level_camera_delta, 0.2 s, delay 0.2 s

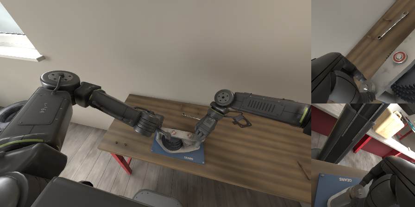R 221 478 238, 0 100 0, -73 0 -69, 12, tips 12 21 105, 12 56 106, 6 37 62, -8 34 55, -18 33 50. L 17 479 286, 0 100 0, -37 1 -93, 8, tips 14 -25 104, 12 -54 106, 6 -37 57, -8 -33 52, -17 -33 47. Base. Camera 1427, 0 72 69, 100 0 0

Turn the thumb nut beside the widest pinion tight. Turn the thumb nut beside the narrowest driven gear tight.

R500501500501500500488t505537483i507464480m500500496r500500497l501500498 L500500500500500500492t503466483i508536480m500500496r500500497l500500498 B500500500
